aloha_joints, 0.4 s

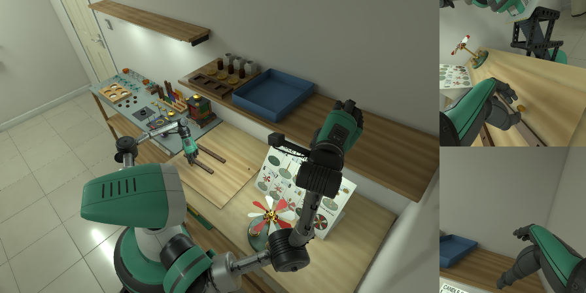R joints 123 32 -10 72 53 -100 21, 465 -302 711, 63 44 -64, 73 -5 68, 96, tips 15 -12 123, 21 106 124, 4 106 125, -13 107 122, -28 104 102. L joints 101 74 -101 77 128 -94 -109, 439 416 61, 0 0 -100, 34 94 0, 25, tips 15 -27 124, 23 -67 126, 6 -67 125, -10 -40 66, -22 -39 60. Torso joints 225. Base. Camera -23 -514 1133, 43 58 -70, 75 -66 -9
[1.771, 1.286, -1.770, 1.337, 2.230, -1.634, -1.901, 0.27, 0.015, -0.027, 0.124, 0.023, -0.067, 0.126, 0.006, -0.067, 0.125, -0.010, -0.040, 0.066, -0.022, -0.039, 0.060, 2.141, 0.566, -0.178, 1.259, 0.924, -1.739, 0.360, 1.00, 0.015, -0.012, 0.123, 0.021, 0.106, 0.124, 0.004, 0.106, 0.125, -0.013, 0.107, 0.122, -0.028, 0.104, 0.102, 0.225, 0.000, 0.000, 0.000]

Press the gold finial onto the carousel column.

[1.711, 1.273, -1.777, 1.328, 2.230, -1.578, -1.935, 0.27, 0.015, -0.026, 0.124, 0.023, -0.067, 0.126, 0.006, -0.067, 0.126, -0.010, -0.040, 0.066, -0.021, -0.040, 0.060, 2.141, 0.566, -0.177, 1.259, 0.924, -1.739, 0.360, 1.00, 0.015, -0.012, 0.123, 0.021, 0.106, 0.124, 0.004, 0.106, 0.125, -0.013, 0.107, 0.122, -0.028, 0.104, 0.102, 0.225, 0.000, 0.000, 0.000]
